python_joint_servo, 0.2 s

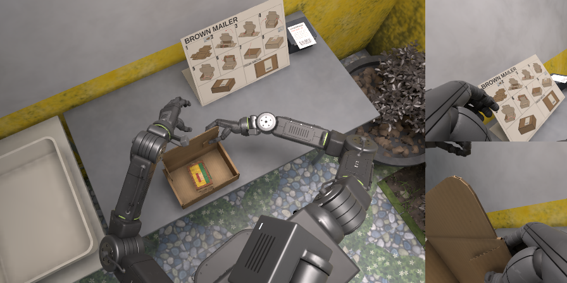R joints 13 54 -34 103 123 -25 -8, 486 -152 951, -4 91 -42, 98 11 14, 3, tips 12 34 103, 19 50 105, 3 49 104, -11 47 102, -23 59 92. L joints 57 13 -48 98 55 -65 36, 532 -111 1118, -8 -53 -85, -81 53 -25, 62, tips 13 -2 105, 17 -77 106, 3 -76 105, -10 -77 102, -23 -77 91. Torso joints 780. Base. Camera 145 100 2050, 28 -22 -93, -62 -78 0
right.servo_j([0.226, 0.945, -0.596, 1.789, 2.152, -0.435, -0.147])
right.gripper.move(0.003)
right.move_thumb(0.012, 0.034, 0.103)
right.move_index(0.019, 0.050, 0.105)
right.move_middle(0.003, 0.049, 0.104)
right.move_ring(-0.011, 0.047, 0.102)
right.move_little(-0.023, 0.059, 0.092)
left.servo_j([1.000, 0.221, -0.831, 1.714, 0.954, -1.135, 0.627])
left.gripper.move(0.062)
left.move_thumb(0.013, -0.002, 0.105)
left.move_index(0.017, -0.077, 0.106)
left.move_middle(0.003, -0.076, 0.105)
left.move_ring(-0.010, -0.077, 0.102)
left.move_little(-0.023, -0.077, 0.091)
torso.move(0.780)
base.move(0.000, 0.000, 0.000)

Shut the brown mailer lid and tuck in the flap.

right.servo_j([0.225, 0.945, -0.596, 1.789, 2.153, -0.438, -0.149])
right.gripper.move(0.000)
right.move_thumb(0.015, 0.067, 0.082)
right.move_index(0.017, 0.029, 0.095)
right.move_middle(0.004, 0.038, 0.098)
right.move_ring(-0.010, 0.043, 0.100)
right.move_little(-0.023, 0.058, 0.092)
left.servo_j([0.949, 0.234, -0.867, 1.694, 0.918, -1.044, 0.620])
left.move_middle(0.003, -0.077, 0.105)
left.move_ring(-0.010, -0.076, 0.102)
left.move_little(-0.023, -0.078, 0.090)
